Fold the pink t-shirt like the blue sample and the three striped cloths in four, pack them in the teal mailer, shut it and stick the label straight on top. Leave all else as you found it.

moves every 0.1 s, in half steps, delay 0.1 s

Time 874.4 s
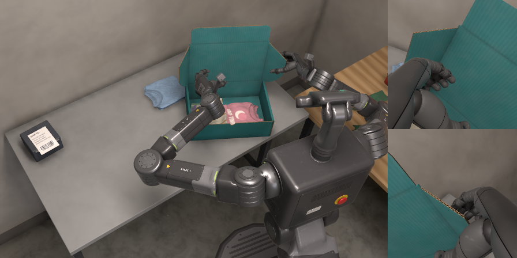C553 R590827578415545527530500595068t515505625i521587625m504588625r488589621l472590609e690846528 L529828557551545573582500443067t515494624i521412626m504412625r488411622l472409609e474823450

Rt500503500i500496500m500496500r500496500l500496500 L499498497t500496500i500503500m500504500r500503500l501504501
Rt500509500i500490500m500491500r500490500l500491500 L496498494t500490500i500509500m500510500r500509500l501510501
R500498500500502500500t500511500i500489500m500489500r500489500l500490500 L489496489t500489500i500511500m500511500r500511500l500511500
R500498500500504500500t500503500i500499500m500499500r500494500l500496500 L481496484503498499500t501495500i500502500m500501500r500506500l500504499
R499498497501506503500i500499500m500499500r500499500l500499500 L472494480t500501500i500501500m500501500r500501500
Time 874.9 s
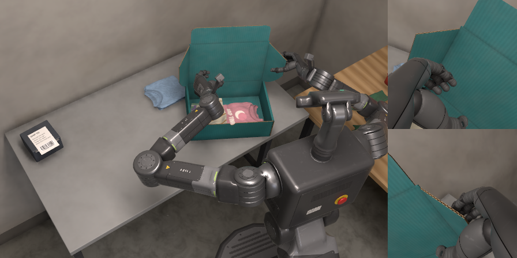C553 R590827578415545528531500595051t515513625i521579625m504580625r488578621l472580609e690846528 L526828555551544574582500443050t515485624i521420626m504420625r488421622l473420609e473822447

R499496497501508503500t500503500i500498500m500497500r500499500l500499500 L460494475503496497500t500498500i500503500m500502500r500502500l500501500
R499498497501512503500l500498500 L453494472503494497500t501491499i500507499m500505499
R498498499501514503500 L449496471505494498500t500499500i500501500m500501500r500501500l500501500
R498500499501516503500t500510498i500494499m500497499 L448496474505492498500t500501500i500499500m500501500r500501500l500501500
R499500502502516505500t500501500i499500500m500501500 L444496477506492496500t500502500i500499500e491488449
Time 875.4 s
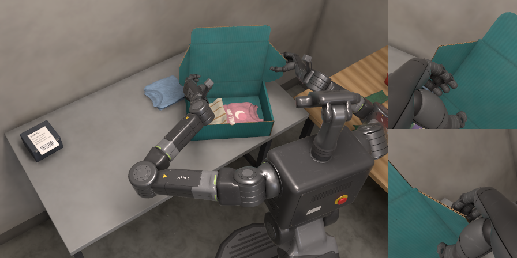C553 R590827578417543536540500592042t515519624i521575625m504576625r488577621l472579609e685849529 L515827550548541577585500447044t515482624i521423625m504423625r488423622l473421609e470821435

R501498503502518505500i500501500m500501500 L440498482506490496500e492488451
R501500503502520505500 L434500488508490497500e496490457
R500498504502522505500 L437500496508488497500
R500500504504522506500 L445500508506488496500
R500500506504524506500 L458500519506486496500
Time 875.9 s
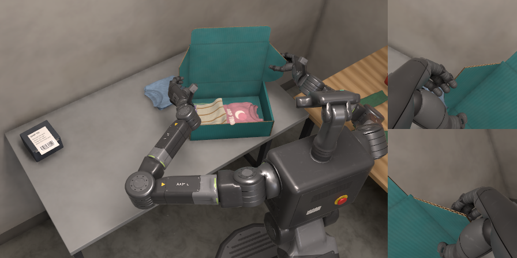C553 R590827580423538551555500584044t515518625i521576625m504577625r488577621l472579609e678853529 L500827548542535583589500455043t515482624i521424625m504424625r488423622l472421609e469820427

R500502506506526507500 L469500533508486497500
R497500507506526507500 L477500540507486499500
R497500507504522506500 L482500540504488500500
R496498505503518503500e467504506 L487500538503490499500
R497498503503514503500 L495500535501492498500
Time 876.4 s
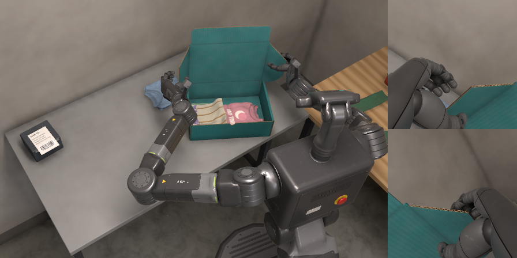C553 R589828583433533567571500570044t515518625i521576625m504577625r488577621l472579609e668857529 L493827559534531589594500465043t515482624i521424625m504424625r488423622l472421609e471824435

R497498501504512502500 L501498535500494500500
R500498500502510501500 L506496537e509504542
R500498500502510501500 L513498538500496500500e510504543
R500498500499508502500 L519498538e513506547
R500498500499506502500 L522498535e515508543
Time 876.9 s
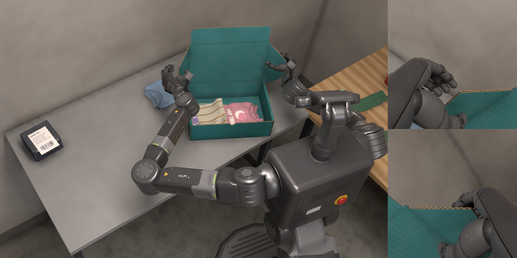C553 R589828583439531572576500565044t515518625i521576625m504577625r488577621l472579609e663857530 L495827567531531590595500468043t515482624i521424625m504424625r488423622l472421609e474826445

L525498530e513508538
R503498499502502501500 L521498522e511506531
L516498513e507504520
L512496507
hold
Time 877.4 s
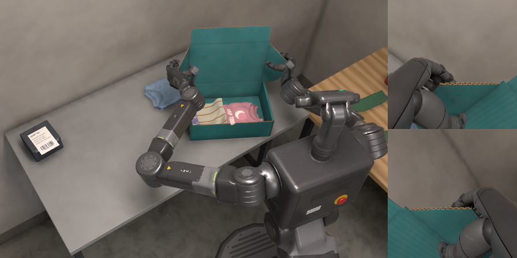C553 R589828583440531574577500564044t515518625i521576625m504577625r488577621l472579609e662857530 L499828572531531590595500468043t515482624i521424625m504424625r488423622l472421609e476828451

R501498498
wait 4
L503498499
hold
hold
Rt500502500i500499500r500499500l500499500 L503498499i500501500m500501500r500502500l500501500
Rt500505500i500495500m500496500r500495500l500495500 Lt500496500i500505500m500505500r500506500l500505500
Rt500505500 Ll500505500
Rt500505500i500495500m500496500r500495500l500495500 Lt500496500i500504500m500505500r500506500l500505500
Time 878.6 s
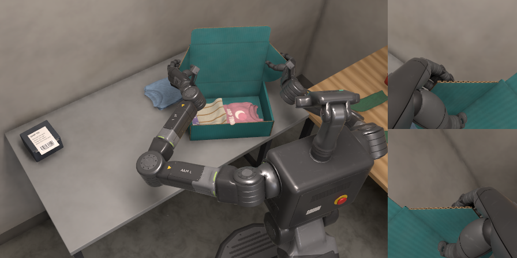C553 R589828583440531574577500564035t515522625i521572625m504573625r488573621l472574609e662857530 L499828573531531590595500468036t515479624i521428625m504429625r488429622l472426609e476828452

Rt500505500i500495500m500496500r500495500l500495500 Lt500496500i500504500m500505500r500506500l500505500
Rt500505500i500495500m500496500r500495500l500495500 Li500504500m500505500r500506500l500505500
Rt500505499i500495500m500496500r500495500l500495500 Lt499497500i500504500m500505500r500506500l500505500
Rt500505499i500495500m500496500r500495500l500495500 Lt499497500i500504500m500505500r500506500l500505500
Rt500504500i500495500m500496500r500495500l500495500 Lt500496500i500504500m500505500r500506500l500505500
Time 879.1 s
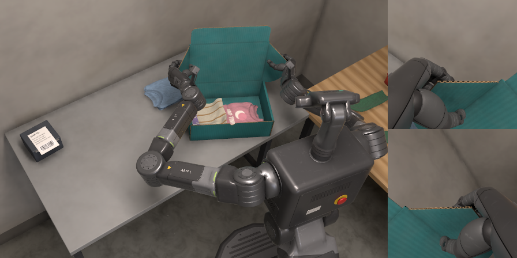C553 R589828583440531574577500564021t515529624i521564625m504567625r488565622l472566609e662857530 L500828573531531590595500468024t515474624i521434625m504436625r488438622l472434609e476828452

Ri500495500m500496500r500495500l500495500 Lt500496500i500504500m500505500r500506500l500505500
Rt500503500i500495500m500496500r500495500l501495500 Lt500496500i500504500m500505500r500506500l500505500
Rt500504500i500495500m500496500r500495500l501495500 Lt500496500i500504500m500505500r500506499l500505500
Rt499504500i500495500m500496500r500495500l500495500 Lt500496500i500505500m500505500r500506499l501505500
Rt499504500i500495500m500496500r500495500l500495500 Lt500496500i500505500m500505500r500501500l501505500
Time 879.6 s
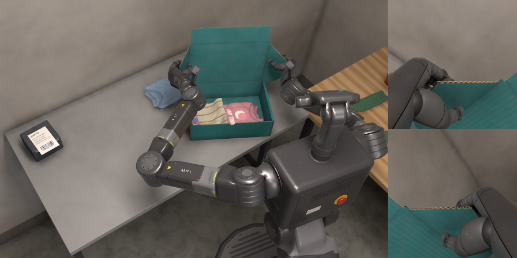C553 R589828583440531574577500564009t515534624i521556626m504561625r488557622l472558609e662857530 L499828573531531590595500468011t515468624i521441625m504444625r488447622l472442609e476828452

Rt500504500i500494500m500496500r500495500l500495500 Lt500495500i500505500m500505500r500499500l500505500
Rt500505500i500495500m500496500r500495500l500495500 Lt500495500i500505500m500504500l500504500
Rt500504500i500499499m500496500r500496500 Lt500495500i500505500m500503500
Rt500500499m500496500r500500499 Lt500495500i500505500m500500499
Rt500500499m500496500 Lt500498499i500501499m500502499l500503500
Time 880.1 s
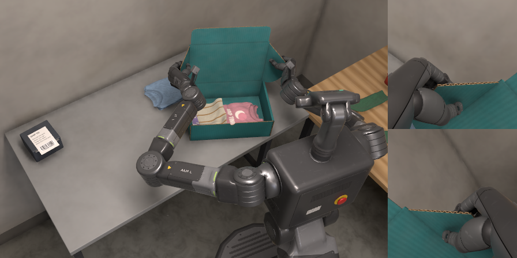C553 R589828583440531574577500564002t515537624i521554625m504554625r488553622l472553609e662857530 L499828573531531590595500468001t515463625i521448626m504447626r488445622l472447609e476828452

Rm500495500 Lt501488495i499506497m500505497r500502499l500505500
Rt501509498i499496499m500500499l501499500 Lt502478490i499511494m501508496r500503499l501503499
Rt502520494i499491497m500498498r500499500 Lt503472487i499513494m501508496r500503499l501502499
Rt503528488i499486494m500495496r500498499l501498499 Lt503473488i499512495l501502499
Rr500497499 Li499511495r500502499l501501500
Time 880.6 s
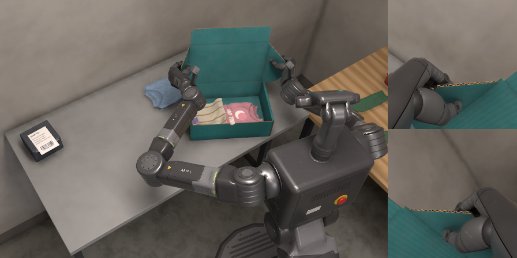C553 R588828583439531573577500564000t515540624i522552625m504553624r487554621l472553609e662857530 L500828573531531590595500467000t515462624i521449625m505449625r488448621l472449609e476828452

Rt503527488i498485494m501493497 L501498498500498500500t503474488l501502499
Rt503526488l500498499
Rr501497499
Ri502485493m500494497
hold
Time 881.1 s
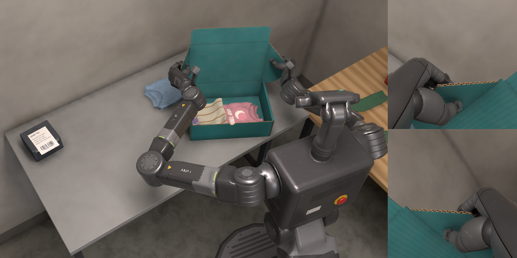C553 R588828583439531573577499564000t516540624i523552625m505553625r488553621l472553609e662857530 L500828573530531590595500468000t516461624i522449625m505449625r487448621l472449609e476828452

L501496498500498500500
Rt501527487i495487494 L503496497500496500500
L505496498500492500500
L508496497500488500500
L508498497500484500500
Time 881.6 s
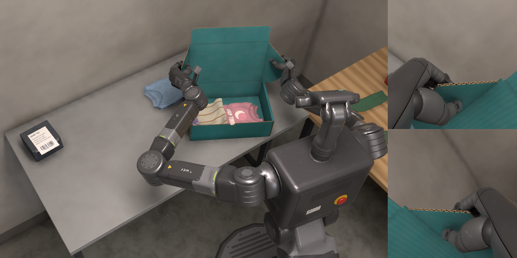C553 R588828583439531573577500564000t516540624i523552625m504553625r488553621l472552609e662857530 L500828573525531592596501474000t516461624i522449625m505449625r487448621l472449609e477829454

Ri497485493l501499500 L509498495501482498500
L510498496501480498500
L512498496500480500500
L514498497500478500500
R501498498500500500500 L513498499501478498500
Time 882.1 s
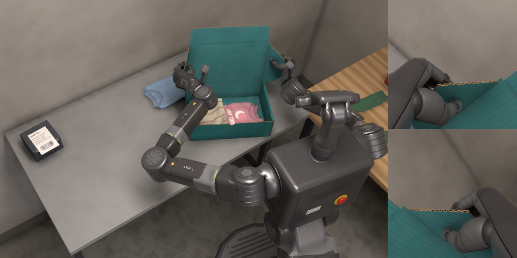C553 R589828583440531573577500564000t517539624i528550625m504552624r488552621l473553609e662857530 L502828572511531594599501488000t516461624i522449625m505449625r487448621l472449609e481831460

Ri492485493m500496498 L512498498501478498500e521502534
L512498498500478500500
L512498498500478500500
R503500499i502486493l502498499 L512498498501478498500r501503499l502502499
R503500499 L511496500501480498500e533518535
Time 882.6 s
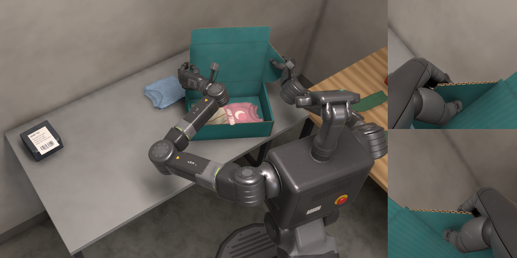C553 R588828583439531573577500564000t514540624i519552625m504553625r488553621l472553609e662857530 L504828572494531595600500506000t516461624i522449625m505449625r488448621l473448609e487833468

L511496500500478500500e538526535
Ri496485493l500499500 L511498500500478500500e539524536
L513498501501478498500e539522536
L511498500501480498500e540518534
L511498500501480498500e540518529
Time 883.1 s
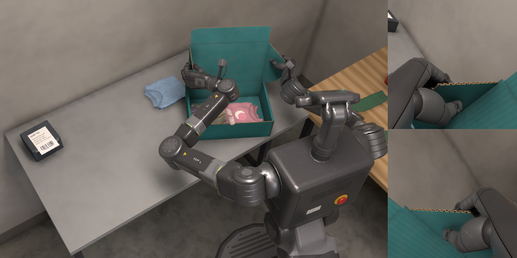C553 R589828584440531573577500564000t515540624i522552625m504553625r488553621l473553609e662857530 L506828572477531592597500525000t516461624i522449625m505449625r488448621l473448609e496838476

L509498499500484500500e535514525
L507498499500486500500e529514518
L504498500
L503498499503494499500e519512508
Le511510505
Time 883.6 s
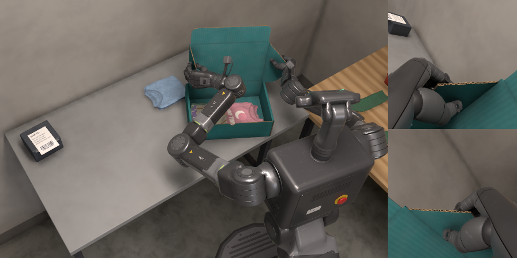C553 R589828584440531573577500564000t515540624i522552625m504553625r488553621l473553609e663857530 L507828572469531590595501533000t516461624i522449624m505449625r488448621l473448609e502841480

L501498498501498498500
Rr500497498l499498499
hold
hold
hold
L499498497
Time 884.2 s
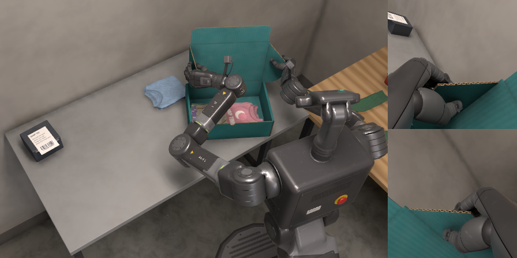C553 R589828584439531573577500564000t515540624i522552625m504553625r488553621l472552609e662857530 L507828572469531590595500533000t516462624i521449624m504449625r488448621l473448609e502841480

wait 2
Lt502478490i498509496m500506497l500501499
Lt501491497i499504499m500502499r500501499l500501500
L499498497t500501500i501500500m500499500r500499500l501500500
Lt500501500i501499500r500499500l500499500
Lt500501500i500498500m500498500r500498500l500498500
Lt500501500i500497500m500498500r500497500l500498500
Lt500504500i500495500m500495500r500495500l500496500
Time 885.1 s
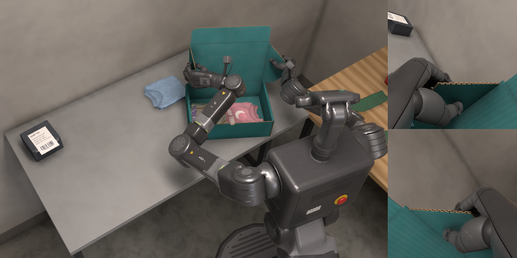C553 R589828584440531573577500564000t515540624i522552625m504553625r488553621l472552609e663857530 L506828572469531590594500533003t515464624i522447625m504446625r488445621l473445609e502842480

Ri498484492l501498500 Lt500510500i500489500m500488500r500490500l499485500
Lt500513500i500485500m500485500r500490500l499481499
Lt500509500i499487500m500488500r500489501l501483498
Ri503486494r501498499 Lr500492501l501491499
Ll500499500
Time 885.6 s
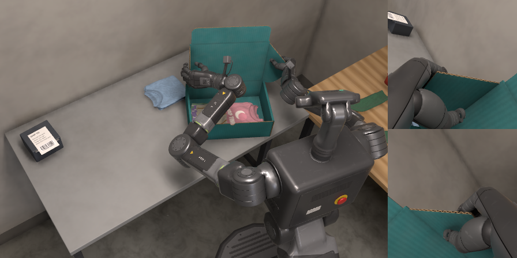C553 R589828583440531573577499564000t514540624i517552625m504553625r488553620l472552610e662857530 L506828572469531590594500533032t515477624i521430625m504430625r488431622l473423608e502842480

Li500499501l499503501
hold
Ri500485493l499498499
Ll500501500
hold
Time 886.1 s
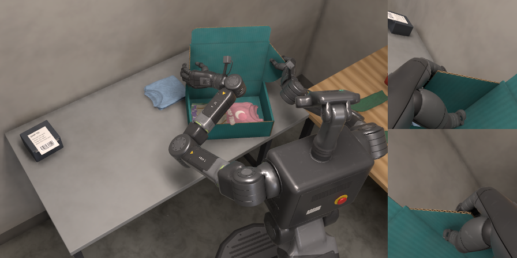C553 R589827583440531573577499564000t514540624i517552625m504553625r488553620l471552609e662857530 L506828572469531590594500533034t515477624i521429626m504429625r488428622l473426609e502842480

Ll500501500
Lt500505500i500496499m500495500r500495500l500496500
Lt500510500i500490499m500489500r500490500l499490500
Lt500515500i500485500m500485500r500486500l498482499
Lt500514500i500486500m500486500r500486500l500485498
Ll501494499
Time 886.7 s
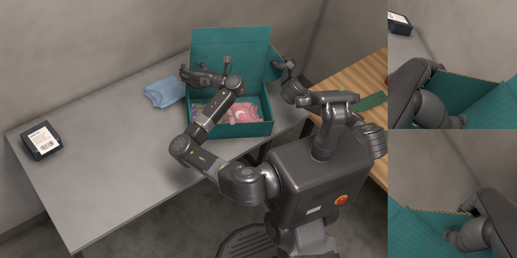C553 R589827583439531573577499564000t514540624i517552625m504553625r488553620l471552609e662857530 L506828572469531590594500533063t515491624i521414625m504414625r488414622l471409608e502842480

Ri503484493m500496498r500499500l501498500
Li500498500
Li500499500l501502501
hold
Li500501500l500501500
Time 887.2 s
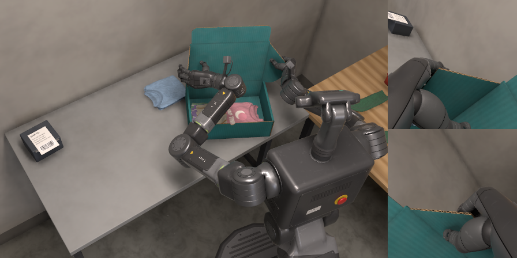C553 R589827583440531573577499564000t514540624i517552625m504553625r488553621l471551610e662857530 L506828572469531590594500533071t515496624i521410625m504410625r488410622l473409609e502842480

hold
Ll499499500
hold
Lt500497500i500503500m500502500r500501500l499498499
Lt500494500i500506500m500505500r500504500
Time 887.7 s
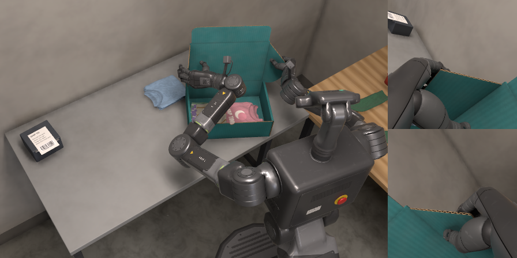C553 R589827583440531573577499564000t514540624i517552625m504553625r488553621l471551610e662857530 L506828572469531590594500533070t515495624i521411625m504411625r488410622l473409609e502842480

Rt502527488i503483492l499498499 L502498496t500494500i500506500e507510499
L502498494t500494500i500506500m500505500r500504500e510516496
L505498493500502500500t500495500i500505500m500505500r500504500e509520495
L506496491t500496500i500505500m500505500r500504500e507518494
L505498489500504500500t500496500i500505500m500505500r500505500e506518491
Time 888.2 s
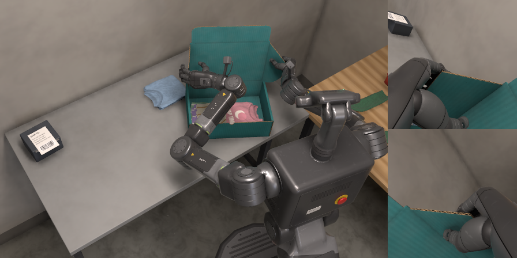C553 R589827583440531573577499564000t514540624i517552625m504553625r488553621l471551609e662857530 L507828571470531590595500532052t515487624i521421625m504419625r488416622l473412610e504845479

L505496489t500496500i500505500m500505500r500505500e506516491
L505498489t499496500i500505500m500505500r500505500e507516492
L505498493500502500500t499497500i500505500m500505500r500505500e506512496
L502496494t500497500i500504500m500505500r500506500
Lt500497500i500504500m500505500r500506500
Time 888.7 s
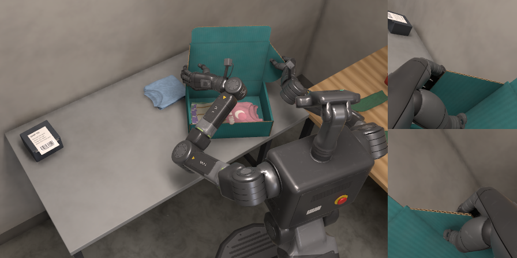C553 R589827583439531573577499564000t514540624i517552625m504553625r488553621l471551609e663857530 L508828570472531591595500530039t515482624i521428625m504427625r488424622l473412610e505848477

Lt500497500i500504500m500505500r500501499
Lt500497500i500504500m500505500
Lt500497500i500504500m500501500
Lt500497500i500505500
Rt501527488i502482492m501497499r499499500l501499500 Lt500497500i499500500
Lt500497500i500499500m500499500
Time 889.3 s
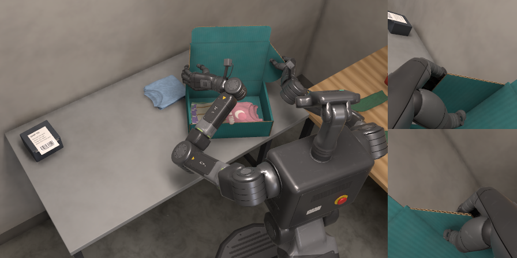C553 R589827583440531573577499564000t514540624i518552625m504553625r488553621l471551609e663857530 L507828569471531591595500530030t515476624i521433626m504430626r488425621l473412610e505848477

Rt501527487i501483492 Lt500497500
Ri499486493r500498499 Lt500497500
Lt500497501
Lt500497500
Lt500496500
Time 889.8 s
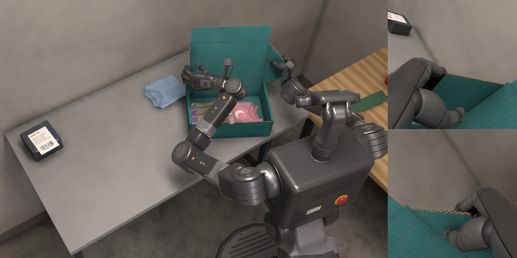C553 R589828583440531573577500564000t515540624i521552625m505553625r487553621l472551610e662857530 L508828569471531591595500530027t515472625i521432626m504429626r488425621l473412610e505848477

Lt500495500
hold
Lt500496500
Lt500496500
Lt500496500
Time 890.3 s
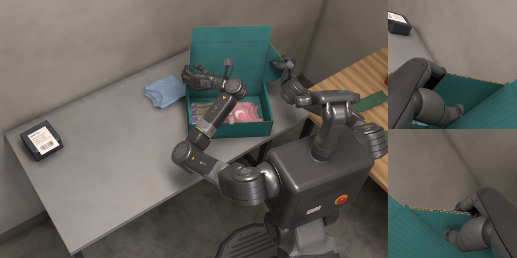C553 R589828583440531573577500564000t515540624i521552625m505553625r487553621l472551610e663857530 L508828569471531591595500530020t515466625i521432626m504429626r488425621l473412610e505848477

Lt500496500
Lt499496500
Lt499496500
Lt500496500
Lt500499499i500503499m500502499
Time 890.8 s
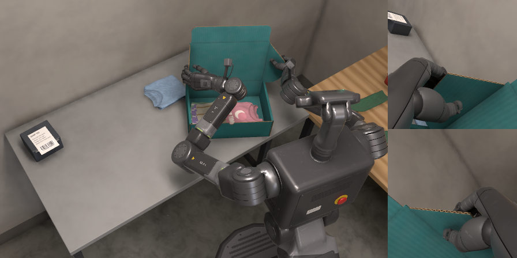C553 R589828584440531573577500564000t515540624i521552625m505553625r487553621l472551610e663857530 L508828569471531591595500530014t515460625i521432626m504429626r488425621l473412609e505848477

Lt501494497i500506499m500504499
Lt502486494i499510498m500506499r500501500l500498500
Lt502479490i499513496m500507498r500502500
Lt502481490i499512496m500506498r500503500
Lt502485492i500512496r500503500l500501500
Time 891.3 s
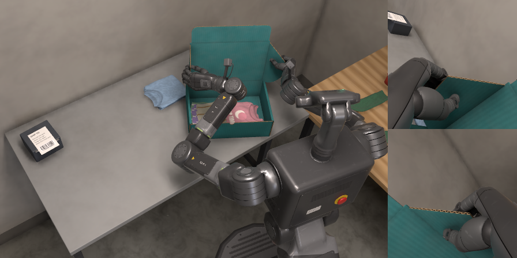C553 R589828584440531573577500564000t515540624i521553625m504553625r487553621l472551610e663857530 L508828569471531591595500530000t516449620i521437625m504435624r488426621l473410609e505848477

L501498498502502501500r500503500l500502501
Rt499526488l500498499 L496498498502506501500r500503500
L493498497500510500500t502486493
L490498498500514500500r500503500l500499500
L489498500500516500500
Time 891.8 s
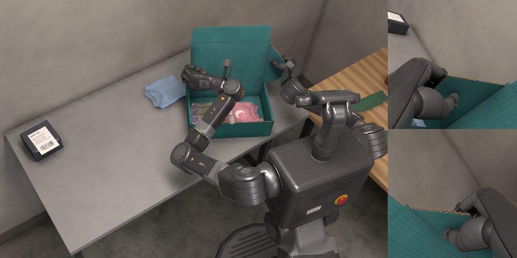C553 R589828584440531573577500564000t515540624i521553625m504553625r487553621l472551609e663857530 L507828570477531592597500524000t516449620i521437625m504435624r488431621l473412610e503848475

L487498499500516500500
L487498499500516500500i499513496m500505498r500503499
L490498498500514500500
L494498498
L498498499500504500500
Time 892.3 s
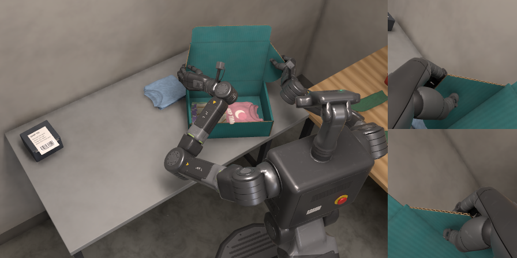C553 R589828584440531573577500564000t515540624i521553625m504553625r487553621l472551609e663857530 L504828570488531594599500513000t516449620i521438625m504435624r488432621l473412609e498849470

L498498499
hold
hold
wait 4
L503498499
R501498498 L505498498
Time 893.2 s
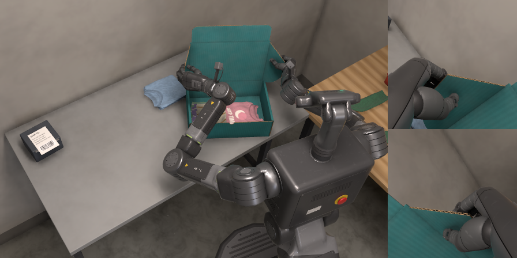C553 R589828584440531573577500564000t515540624i521553625m504553625r487553621l472551609e662857530 L504828570488531594599500512000t516449620i521438625m504435624r488432621l473412609e498849469

R503498499 L507498499501496498500
L512498498501494498500
R504498500 L515498500500490500500
R507498499 L520498499502490501500
R507498499 L522498500502488501500
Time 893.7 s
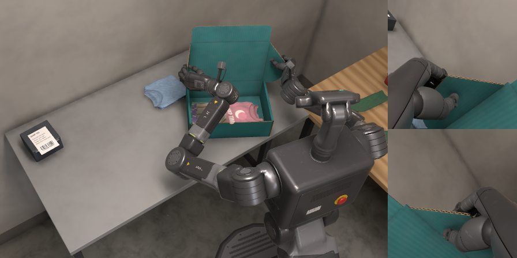C553 R589828584440531573577500564000t515540624i521553625m505553625r487553621l472551609e663857530 L506828570483530594598500518000t516449620i521437625m504435624r488432621l473412609e501849473

R507498499 L523498501502488501500e521496524
R507498499 L523498503502488501500
R506498500 L523498503502490501500
R506498500 L523498503503490499500
R506498500 L523498503503488499500e535508521
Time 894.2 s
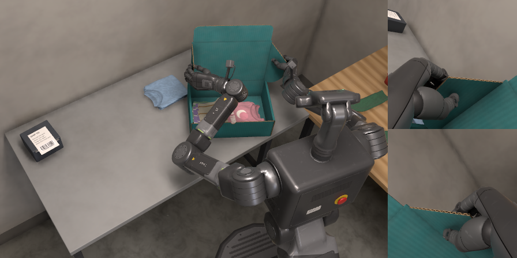C553 R591828584440531573577500564000t515540624i521553625m504553625r487553621l472551609e665857530 L511828571474529592596500527000t516449620i521437625m504435624r488433621l473412609e507849478

R507498499 L522498505504488502500e541512521
R505498498 L522498505504490502500e540514518
R505498498 L520498504504490502500
L520498504502490501500
R503498499 L521498506502492501500
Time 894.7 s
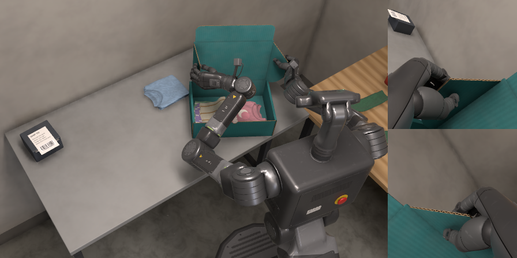C553 R592828584440531574577500563000t515541624i522553625m504553625r487553621l472551609e666857530 L516828572464526590593500537000t516449621i521437625m504436624r488434620l473412609e515851483

R503498499 L520498508504492502500
R503498499 L519498508504492502500
R503498499t499525488i498484493r501497499l499499500 L519498508502494501500
L515498506502496501500i499514495m500503500r500501500
R501498498 L513498505502496501500
